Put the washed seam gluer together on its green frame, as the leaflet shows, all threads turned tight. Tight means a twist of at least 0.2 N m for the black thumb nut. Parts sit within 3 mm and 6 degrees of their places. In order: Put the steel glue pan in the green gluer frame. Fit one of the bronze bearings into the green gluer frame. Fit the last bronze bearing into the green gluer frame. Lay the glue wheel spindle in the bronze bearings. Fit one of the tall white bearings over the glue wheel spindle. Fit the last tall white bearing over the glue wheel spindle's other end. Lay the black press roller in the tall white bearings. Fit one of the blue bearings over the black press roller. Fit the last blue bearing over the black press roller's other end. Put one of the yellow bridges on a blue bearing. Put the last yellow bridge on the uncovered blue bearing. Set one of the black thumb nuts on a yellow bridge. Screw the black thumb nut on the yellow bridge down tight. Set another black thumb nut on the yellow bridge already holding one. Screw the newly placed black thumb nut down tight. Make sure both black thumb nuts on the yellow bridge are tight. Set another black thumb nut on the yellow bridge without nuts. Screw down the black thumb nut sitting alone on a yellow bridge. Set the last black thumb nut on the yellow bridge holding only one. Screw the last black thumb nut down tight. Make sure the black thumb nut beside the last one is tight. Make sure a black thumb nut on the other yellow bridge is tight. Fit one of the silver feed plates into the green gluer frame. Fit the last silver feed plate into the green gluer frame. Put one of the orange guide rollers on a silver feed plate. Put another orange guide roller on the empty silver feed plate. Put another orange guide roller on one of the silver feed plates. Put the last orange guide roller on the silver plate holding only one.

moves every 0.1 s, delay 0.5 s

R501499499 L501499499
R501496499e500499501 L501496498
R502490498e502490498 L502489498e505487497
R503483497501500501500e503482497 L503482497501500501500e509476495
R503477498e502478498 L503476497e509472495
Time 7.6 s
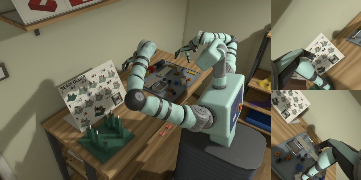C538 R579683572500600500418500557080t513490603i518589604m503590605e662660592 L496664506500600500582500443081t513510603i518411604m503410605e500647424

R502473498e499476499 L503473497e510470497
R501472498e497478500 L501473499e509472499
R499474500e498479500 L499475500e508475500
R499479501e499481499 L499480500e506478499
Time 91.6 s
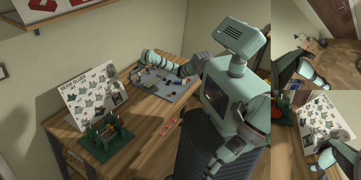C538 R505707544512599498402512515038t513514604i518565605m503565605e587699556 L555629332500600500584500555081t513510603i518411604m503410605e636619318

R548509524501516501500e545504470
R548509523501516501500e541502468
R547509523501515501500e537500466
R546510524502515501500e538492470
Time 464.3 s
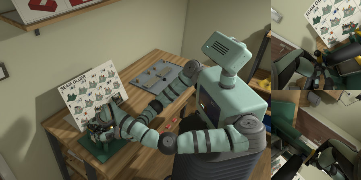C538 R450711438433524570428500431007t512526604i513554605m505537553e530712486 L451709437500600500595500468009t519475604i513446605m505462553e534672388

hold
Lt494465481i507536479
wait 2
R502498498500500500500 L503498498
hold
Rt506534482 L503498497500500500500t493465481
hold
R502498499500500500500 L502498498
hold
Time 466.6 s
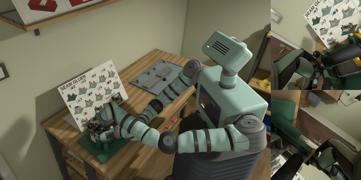C538 R450711438433524570428500431009t513525603i512556605m505538553e530712486 L451709438500600500595500468011t515477604i514445605m505462553e534672388

Rt500495501m500498507 Lt497506500i498497500m500501506
Rt500499500m500501509 Li499501500m500500504
Lm500500503
R502499500500498500500m500501506 L502498499500498500500t498501500
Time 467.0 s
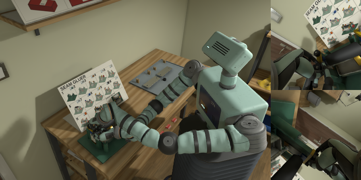C538 R450711438433524570428500431016t512520604i512561605m505537554e530712486 L451709437500600500595499468018t514482604i514439605m505463555e534672388

R505499497500493500500m500501503 L502498498500492501500t498500500
R506498496500488500500 L502498497500487501500t498499500
R504498499500485501500m500500502 L502498498500485500500
R503498502500484501500m500499500 L502498500500485500500t499497500
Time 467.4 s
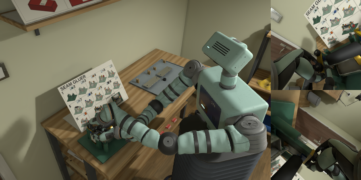C538 R450710438433524570428500431021t512516604i513563605m505537564e530712486 L451709437500600500595500468024t513487604i513437605m505464561e534672388

R502498503500484500500 L502498500500484500500
R502498502500484500500m500498499 L502498500500484500500t499497500
R502499502500484500500m500498498 L501498500500485500500t500497500
R502499502500486500500 L502498499500487500500
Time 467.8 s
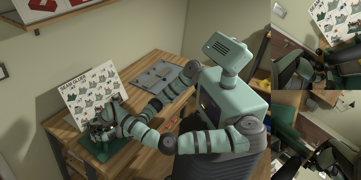C538 R451710436424524561437500422022t512516604i513563605m505538567e530713491 L451709436500600500598500482024t512487604i513437605m505464562e534672388

R502498502500492500500 L502498499500492500500
R501498500500497500500m500500498 Lt499498500
Rm500500497 L502498498
Rt500503500i500496500m500500497 Lt500496500i500504500
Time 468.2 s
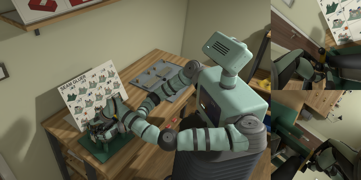C538 R452711436411524538461500408021t512516604i513563605m505537567e527711507 L451709437500600500600500509022t512485605i513437605m505464562e534671393

Rt500504500i500495500m500500498 Lt500495500i500505500
Rt500504500i500494500 Lt500495500i500505500
Rt500504500i500494500 Lt500495500i500505500
Rt500503500i500494500 Lt500495500i500505500
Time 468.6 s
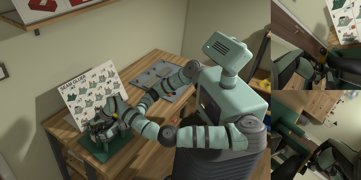C538 R452711437408524531468500405021t512516604i513563605m505536565e527710511 L451709437500600500599500516021t513484605i513437605m505464562e534670395

Rt500503501i500499500 Lt500498500i500501500
Rt501508498i502489497 Lt501490497i502511497
Rt502523492i504476490m500500498 Lt502475490i504525490m500500498
Rt504535484i507465481m500500497 Lt504464482i507536481m500500497
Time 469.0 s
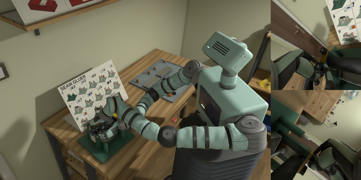C538 R452711437408524531468500405014t513520604i513557606m505536562e527710511 L451709437500600500599500516013t513479605i513442605m505464562e534670395

Rt504536482i507464479 Li507535481
R502498500500502500500t505537481i508464479m500500497 L502498500500502500500t504471487i505529486m500500497
R502498499500507500500 L502498500500507500500t503478492i504522492
R501498499500511500500m500500497 L502498500500511500500t503480493i503520493m500500497
R501498498500512500500e502504477 L502498500500513500500t503476491i503524490
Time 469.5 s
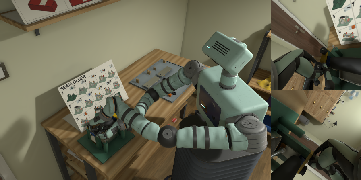C538 R452711436408524531468500405010t512522604i513554605m505537561e527710511 L451709436500600500599500516009t512476604i513445605m506464560e534670395

R501498498500513500500 L502498501501513500500t502472488i504528487m500500497
R503498498500513500500i508465480m500500498 L502498501501513500500t502469486i506531485
R503498497500513500500 L503498501500513500500t502465483i506534482m500500498
R502498497500514501500 L503498501500513501500t502464481i508535480m500499498
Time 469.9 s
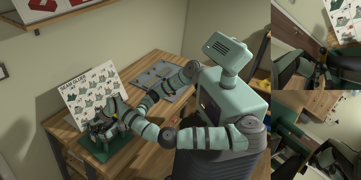C538 R451711436411524539459500409010t512522604i513553605m505537558e528711506 L451709436500600500600500507009t514476604i514445605m506464557e534671393

R503498498500514501500m500500498 L503498502501513501500
R503498497500513500500 L503498501501514500500m500499499
R502498498500512500500 L503498502500512500500t499465481
R502498499500507500500t507538480m500500498 L503498503500507500500
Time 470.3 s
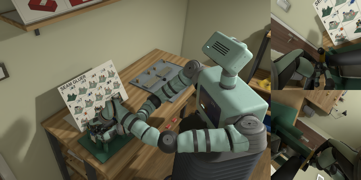C538 R451711436419524554445500417010t512523604i513553605m505538556e529713499 L451709436500600500599499490009t516476604i513445605m506464554e534672390

hold
Lt496466482
hold
R503498500500503500500 L503498504500502500500i507536479
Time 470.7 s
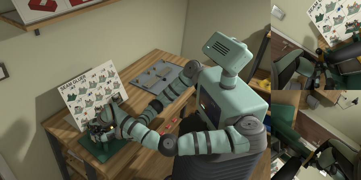C538 R451711436431524568430500429010t511522604i513553605m505538554e531713488 L451709436500600500596500471008t519474604i512445605m506462553e534673387

R502498500500507500500 L503498504500506500500
R502498499500510500500 L503498503501510500500
R502498499500511500500 L504498503501512500500t494466482
R502498499500512500500 L504498504500512500500
R501498500500512500500 L504498505500512499500
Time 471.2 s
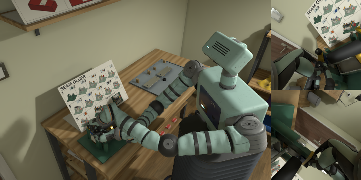C538 R451711436433524570428500431010t511522604i513553605m506538553e531713484 L451709436500600500595500468008t519474604i512445605m506462553e534673387

R500498503500511500500 L505498506500511499500t507472484i507534480
R501498503i507467481 L506497506500507500500t510479488i507533481
hold
L507497507
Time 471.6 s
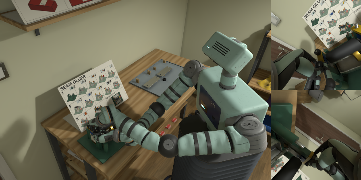C538 R451711436443524578419500441011t511521605i513553605m506538552e532710476 L450709435499600500590500456006t514472603i513445605m506462553e534673386

hold
R502497503 L504497502500500500500
hold
R502498503t506538480
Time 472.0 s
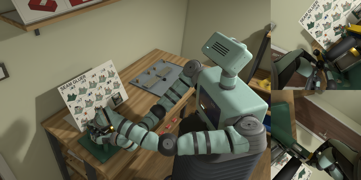C538 R451711435452524585413501451010t512522604i513552605m506538552e532708471 L450709435500600500584500446000t507462600i513448604m506462553e534672387

hold
R502498502500500500500 L503498501500500500500
hold
hold
hold
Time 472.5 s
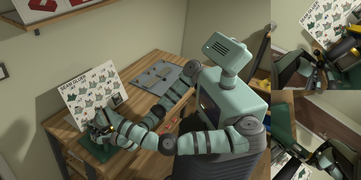C538 R451710435452524584413501450010t513523604i513553605m506538552e532708471 L449709435500600500585500447000t508463600i513448604m506462553e534672387

R502498501500500500500 L503498500500500500500
hold
Lt507476485i506530482
hold
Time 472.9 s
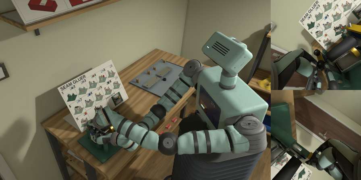C538 R451710435452524584413501450009t513523604i513553605m506538552e532708471 L449709435500600500585500447000t508464601i513449604m506462553e534671388

Rt506536482i507468482 Lt507477486i506529483
Rt503519494i503483494 Lt503488495i502515494
Rt499500500i501500500 Lt500501500i500501500
Rt500499500i500501500 Li500499500
R501498501t500499500i499500500 Lt501502500i501499500
Rt500499499i499500499 Lt501502500i500499499
Rt500497499i500502499 Lt501504501i500498500
Rt500492500i500508500m500500502 Lt503516503i500490500m500501504
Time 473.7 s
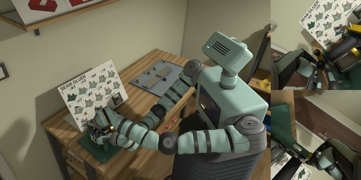C538 R452710435451524584413501450010t513523604i514554605m505538552e532708471 L449709435500600500585500447000t508464601i513449604m506462553e534671388

Rt500494500i500509500m500499508 Lt505522504i500487501m500502506
Rt500497500i500505500m500499507 Lt506523503i500492501m500501507
Ri500501500m500498508 Lt504520501i500499500m500500505
Rm499501509 Lt501517500m500499504
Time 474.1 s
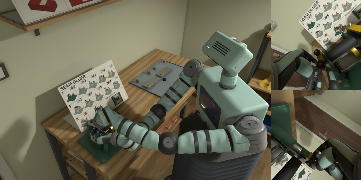C538 R452710435452524584413501450014t513520604i513556605m505538552e532708471 L449709434500600500585500447000t508466600i513445604m506462553e534671388

Rt500501501m499501509 Lt499511500
Lt497506500
Lt496501500
Rm500501503 Lt495498500
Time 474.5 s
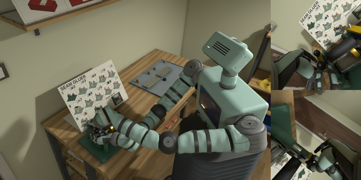C538 R452710434452523584413501450023t513515604i513564605m506536559e532708470 L450709435500600500585500447024t516486604i513435605m506464560e534671388

Lt495496500
Lt495495500
Lt497496500i500502500
Rm500499500 Lt497495500
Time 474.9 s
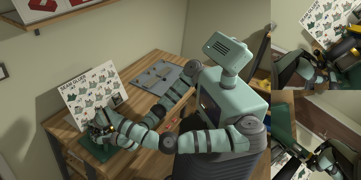C538 R452710435452524584413501450022t513515605i513564605m505538566e532708470 L450709435500600500585500447032t516494604i513436605m506463562e534671388

Lt497495500
Rm500498499 Lt497495500
Rm500497498 Lt497499500i499499500
Lt497492499i500507499m500500499
Rm501497497 Lt497498499i500500501m499500500
Lt497494499i500504500
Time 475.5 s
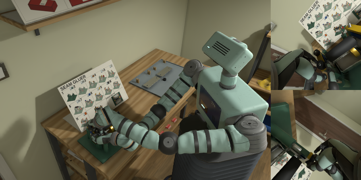C538 R451710435452524584413501450023t513515605i513564605m505539567e532708470 L450709435500600500585500447025t516488605i513438605m506463562e534671388

Rm501497497 L503494501500501500500t498485497i501511497m500500498
Rm500497496 L506487504500502500500t496496500i500498500m500500501
Rm500497496 L506478504t496499501i500494501m500500501
Rm500500497 L505469503t498505501i500493501
Rm500501500 L504463500i500497500
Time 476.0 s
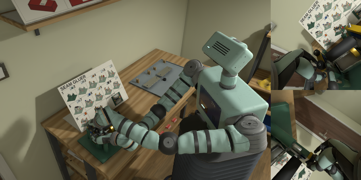C538 R451710435452524584413501450022t513515605i513563605m505538566e532707470 L450709435500600500585500447023t516487604i513440605m505463562e534671388

Rm500502501 L504460498
L506460494500497500500i500501500
L509462487500493500500
L514468478500490500500
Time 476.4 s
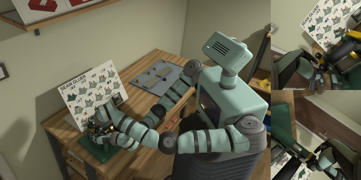C538 R452710435452524584413501450021t513515605i513563605m505535562e532708471 L451701436500600500584500446019t512482604i513438606m505463562e533668387

L520476470500487499500
L523485465500484499500
L523492463500483500500
L523496463500483499500e510504462
